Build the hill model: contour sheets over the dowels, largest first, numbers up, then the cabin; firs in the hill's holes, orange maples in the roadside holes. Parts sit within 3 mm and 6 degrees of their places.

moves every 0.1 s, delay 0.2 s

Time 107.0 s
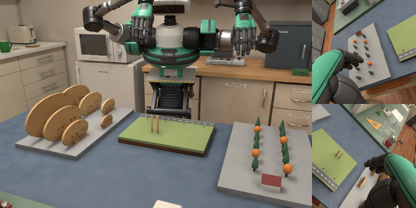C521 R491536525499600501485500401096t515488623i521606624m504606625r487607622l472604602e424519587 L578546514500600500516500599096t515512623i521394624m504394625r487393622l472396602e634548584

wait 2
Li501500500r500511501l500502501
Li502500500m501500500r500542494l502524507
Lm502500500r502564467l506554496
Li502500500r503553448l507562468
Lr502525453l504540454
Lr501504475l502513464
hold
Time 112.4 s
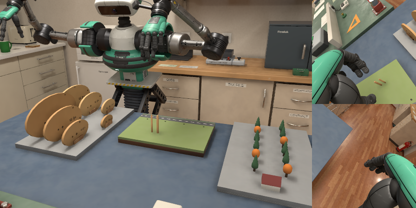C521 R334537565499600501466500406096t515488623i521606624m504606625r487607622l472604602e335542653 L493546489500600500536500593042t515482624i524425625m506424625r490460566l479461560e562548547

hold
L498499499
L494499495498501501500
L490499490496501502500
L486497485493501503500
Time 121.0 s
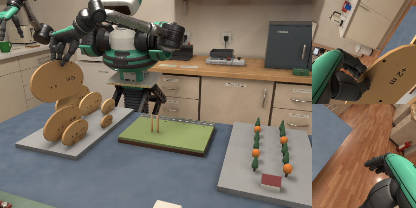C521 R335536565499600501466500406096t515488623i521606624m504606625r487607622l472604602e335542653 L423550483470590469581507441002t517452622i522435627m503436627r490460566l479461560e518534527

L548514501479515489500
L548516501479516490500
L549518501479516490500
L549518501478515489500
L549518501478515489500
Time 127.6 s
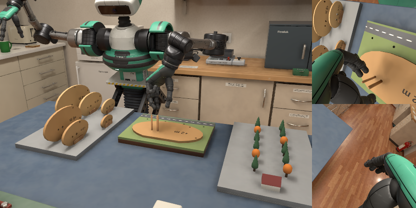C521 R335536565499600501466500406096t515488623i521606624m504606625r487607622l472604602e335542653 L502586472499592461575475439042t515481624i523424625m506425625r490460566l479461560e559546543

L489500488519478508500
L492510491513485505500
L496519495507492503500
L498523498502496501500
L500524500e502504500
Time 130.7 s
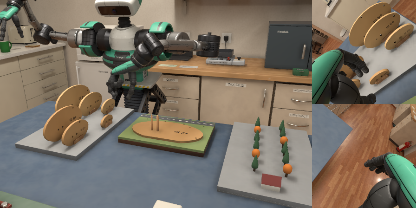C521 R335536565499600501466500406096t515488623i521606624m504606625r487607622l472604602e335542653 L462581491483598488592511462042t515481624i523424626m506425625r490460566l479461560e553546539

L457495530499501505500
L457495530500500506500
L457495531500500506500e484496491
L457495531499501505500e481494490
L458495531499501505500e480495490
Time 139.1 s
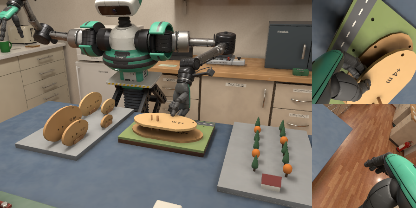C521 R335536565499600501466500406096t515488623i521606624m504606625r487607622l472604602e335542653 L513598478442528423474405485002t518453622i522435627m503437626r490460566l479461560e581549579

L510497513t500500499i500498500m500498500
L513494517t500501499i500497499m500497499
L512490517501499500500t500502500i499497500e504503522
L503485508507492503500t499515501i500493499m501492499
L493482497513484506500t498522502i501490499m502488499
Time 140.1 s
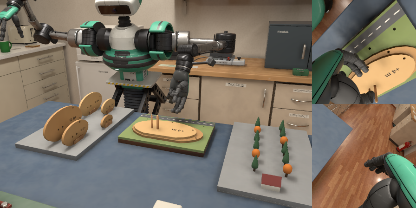C521 R335536565499600501466500406096t515488623i521606624m504606625r487607622l472604602e335542653 L514590482465546418497412452041t515479624i523423626m506423626r490460566l479461560e579548572

L486494489520475509500i500501500
L486495488520476509500
L487495488521476510500
L487494488521476510500
L487495488520476509500
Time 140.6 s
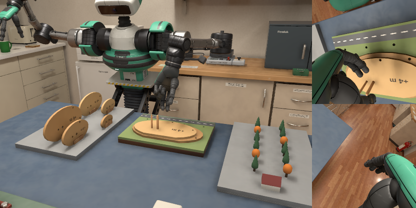C521 R335536565499600501466500406096t515488623i521606624m504606625r487607622l472604602e335542653 L507588476490573432539440430042t515481625i524425625m506425626r490460566l479461560e568546553

L487495488520476509500
L488495487520476509500
L489495487520476509500
L489497487520476509500
L490503489518479508500
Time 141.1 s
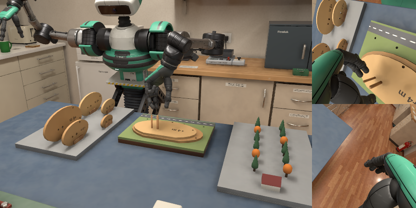C521 R335536565499600501466500406096t515488623i521606624m504606625r487607622l472604602e335542653 L501586471500594465577478441042t515481625i524425625m506425626r490460566l479461560e556545541

L492510491514483507500
L496518495507490504500
L499523499502496501500
L501525500e502504501
L501525500
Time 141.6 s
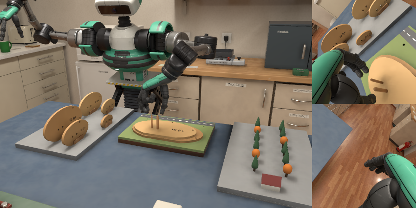C521 R335536565499600501466500406096t515488623i521606624m504606625r487607622l472604602e335542653 L496591467496599490593500464042t515481625i524425625m506425626r490460566l479461560e550549537

L500521500
L500517501
L500510501
L500504500
L500502500
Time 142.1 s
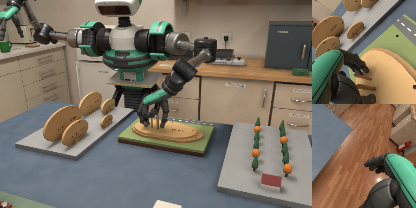C521 R335536565499600501466500406096t515488623i521606624m504606625r487607622l472604602e335542653 L497603467496599489593500464042t515481625i524425625m506425626r490460566l479461560e551551537

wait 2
Li500499500
L501500500
L501492500
L500482499i500499501
L500469500
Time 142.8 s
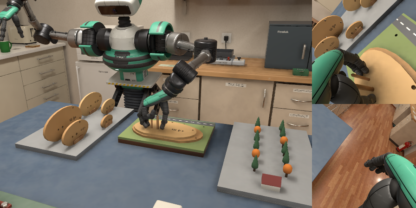C521 R335536565499600501466500406096t515488623i521606624m504606625r487607622l472604602e335542653 L497603468496599489593500464042t515481625i523425625m506425626r490460566l479461560e551551537

L497462501
L485465501500501502500i500501500
L470474501500501504500
L458485502499501505500
L451492502499501506500
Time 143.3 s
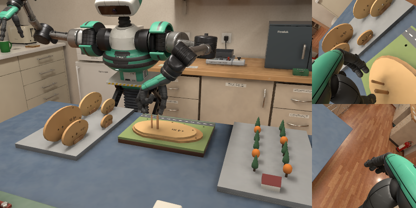C521 R335536565499600501466500406096t515488623i521606624m504606625r487607622l472604602e335542653 L492586468494599489593502463042t515481625i523424626m506425626r490460566l479461560e548546536

L449496503500501506500
L449496503499501507500
L450496503499501507500
L450496503499500507500e479499491
L449497503499500507500
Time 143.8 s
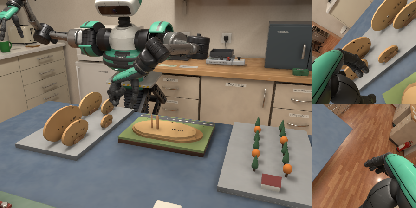C521 R335536565499600501466500406096t515488623i521606624m504606625r487607622l472604602e335542653 L465582469483598488592512462042t515481625i523425626m506425626r490460566l479461560e538547530

L449496503499501506500
L450496503499501506500
L450496502499501507500
L451498502499501507500
L455501502499501506500
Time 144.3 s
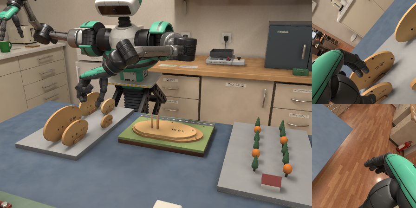C521 R335536565499600501466500406096t515488623i521606624m504606625r487607622l472604602e335542653 L436580471471595488589522460042t515481625i523425626m506425626r490460566l479461560e522548526

L472511502499500504500
L489521501
L499521500
L501516500
L501509500
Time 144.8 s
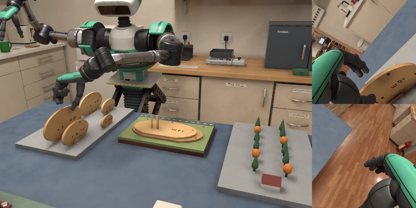C521 R334536565499600501466500406096t515488623i521606624m504606625r487607622l472604602e335542653 L420586471465593487587528459042t515481625i523425626m506425626r490460566l479461560e514552525

L500504500
L500501500
hold
hold
Lt501491500i498506500m498505500
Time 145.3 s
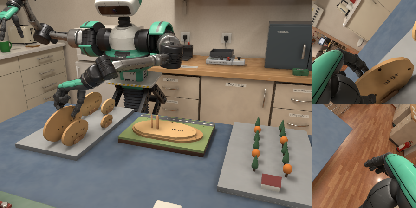C521 R335536565499600501466500406096t515488623i521606624m504606625r487607622l472604602e335542653 L420590471464593487587528459042t515481625i523425626m506425626r490460566l479461560e514553525

Lt500490500i499503500m498504501
Lt501489500i499503501
Lt501489499i500503500m499504500
Lt502489499m499505500
Lt502489498i500504500m499505500
Lt502489498i500504500m500505499
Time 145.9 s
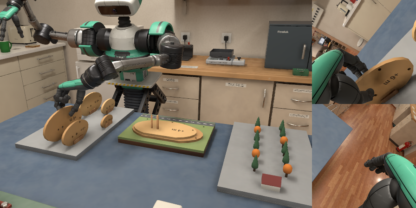C521 R335536565499600501466500406096t515488623i521606624m504606625r487607622l472604602e335542653 L420590471465593487587528459023t516468624i522430626m504430626r490460566l479461560e514553525

Lt502489497m500506499
Li500505500m500506499
Lt501493498i500505499m500505499
Lt500490497i499505499m501506498
Lt500489496i499507498
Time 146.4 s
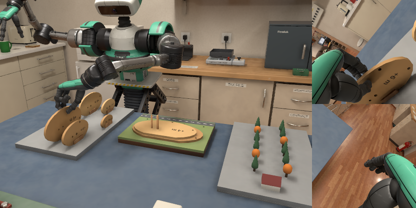C521 R335536565499600501466500406096t515488623i521606624m504606625r487607622l472604602e335542653 L420590471465593487587528459005t518456622i522435626m503436626r490460566l479461560e514553525

L500499500t499488495
L500492500t499486494
L500484501t498485493
L500476501m500506498
L501471500
L504463501498502499500
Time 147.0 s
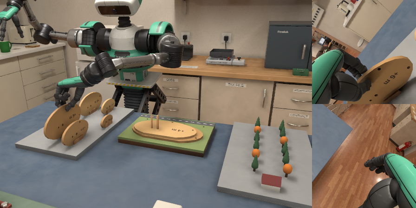C521 R335536565499600501466500406096t515488623i521606624m504606625r487607622l472604602e335542653 L420585471465593487587528459002t517453622i522436626m504436626r490460566l479461560e514551525

L510459502494505497500
L522468503488509494500
L533482504483513492500
L538494504481515491500
L539500505480516491500
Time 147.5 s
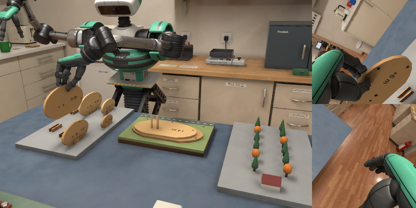C521 R334536565499600501466500406096t515488623i521606624m504606625r487607622l472604602e335542653 L427568472469592478584516448002t517453622i522435626m504436626r490460566l479461560e519541526

L539503505480516491500
L538504505481515490500
L538505505481515490500
L539506505480515490500e532495513
L539505505480515490500e534499516
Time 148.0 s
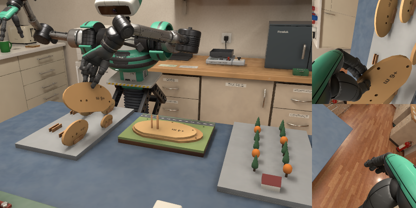C521 R335536565499600501466500406096t515488623i521606624m504606625r487607622l472604602e335542653 L449568473474584452564478427002t517453622i522435626m504436626r490460566l479461560e536540530

L539504505481516491500e531502516
L538506504481516490500e532505519
L538505503481515490500e532503522
L539507504481515490500
L539505504481515491500
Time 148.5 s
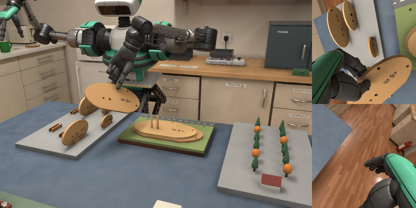C521 R335536565499600501466500406096t515488623i521606624m504606625r487607622l472604602e335542653 L470571475470566431535440428002t517453622i522435626m504436626r490460566l479461560e555541541

L539506504481515491500
L540506503480515490500
L540506503480515490500
L539506503481515491500
L539507503481515491500
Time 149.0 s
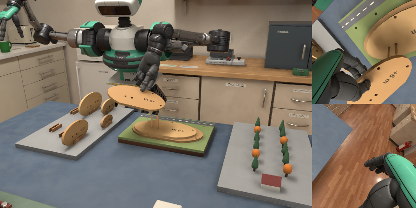C521 R335536565499600501466500406096t515488623i521606624m504606625r487607622l472604602e335542653 L491573476457544421503413451002t517453622i522435626m504436626r490460566l479461560e572546558

L538510502481514491500
L529520502486511493500
L518528502491507495500
L509525500
L503518500499501499500
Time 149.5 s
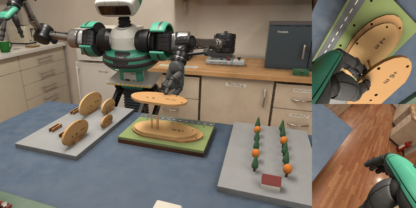C521 R335536566499600501466500406096t515488623i521606624m504606625r487607622l472604602e335542653 L509580477443526422481403482002t517453622i522435626m504436626r490460566l479461560e581549578

L500510500500500500500
L500504501
hold
L500500500
hold
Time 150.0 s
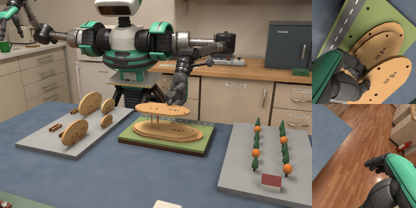C521 R335536565499600501466500406096t515488623i521606624m504606625r487607622l472604602e335542653 L511587477442525422480403485002t517453622i522435626m504436626r490460566l479461560e581549579

hold
L500503499501499500500
L500506499502499500500
L500507499502499500500
L501506500
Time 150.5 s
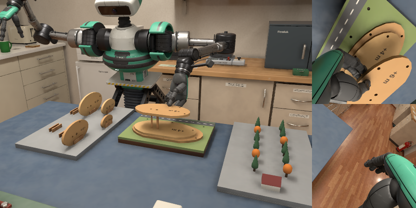C521 R335536565499600501466500406096t515488623i521606624m504606625r487607622l472604602e335542653 L510589477443526422480404483002t517453622i522435626m504436626r490460566l479461560e581549578

L501504500
L500503500
L500503500
L500504500
L500506500
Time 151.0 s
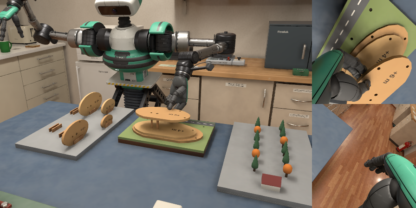C521 R335536565499600501466500406096t515488623i521606624m504606625r487607622l472604602e335542653 L511591477443527422480404482002t517453622i522435626m504436626r490460566l479461560e580549577

L500508500
L500509501
L500508501
hold
hold
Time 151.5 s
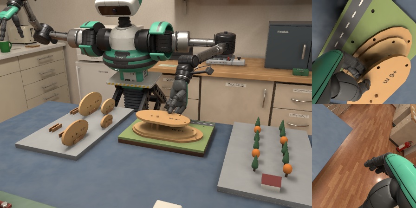C521 R335536565499600501466500406096t515488623i521606624m504606625r487607622l472604602e335542653 L511596477443527422480404482002t517452622i522434627m504436626r490460566l479461560e580549577

L500499500
hold
Lt499490496i500506499m500505499
Lt500497499i500502500m500502500
L501500501t500501500i500499500m500499500
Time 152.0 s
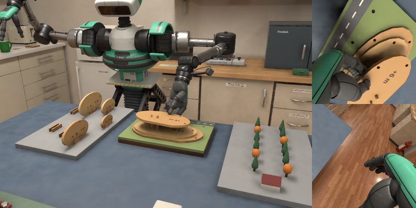C521 R335536565499600501466500406096t515488623i521606624m504606625r487607622l472604602e335542653 L511596477443527422480404482002t517452622i522434627m504436626r490460566l479461560e580549577

L504499506t500502500
L509497513i500498499m500498499e505504516
L512495517t500502500i499498500m500497500
L511492517501499500500t499508501i500495500m500495500
L505487509506494502500t499519502i501491499m501491499
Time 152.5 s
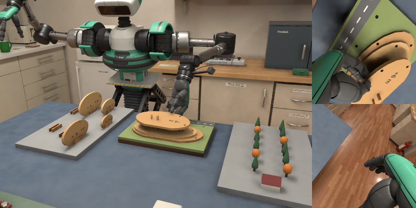C521 R335536565499600501466500406096t515488623i521606624m504606625r487607622l472604602e335542653 L514594481443526422480404482007t517455622i522432626m503433626r490460566l479461560e582550583

L496482500512487505500t499523502i502491499m502489499
L489485493517482507500t499519501i502495499m502493499
L488491491520479508500i501500500m502499500
L487495490520477509500
L487495491520476509500t500502501
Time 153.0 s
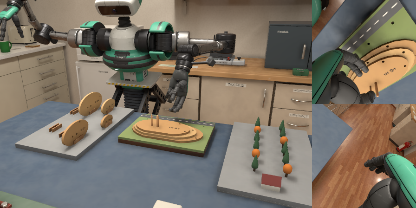C521 R335536565499600501466500406096t515488623i521606624m504606625r487607622l472604602e335542653 L513588482461542418497410456041t515479624i523423626m506423625r490460566l479461560e580549575

L488495491521477509500
L488495490521477509500
L488496489520477508500
L488496489520478508500
L489496489520478509500
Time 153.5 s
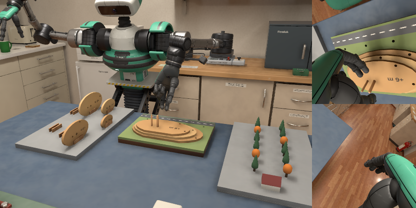C521 R335536565499600501466500406096t515488623i521606624m504606625r487607622l472604602e335542653 L507587477487568428536436432042t515481625i523424626m506425626r490460566l479461560e571547557

L489496489520477509500e481494478
L489496489520477509500
L490496488520477508500
L490498489521477508500
L490498488520478509500
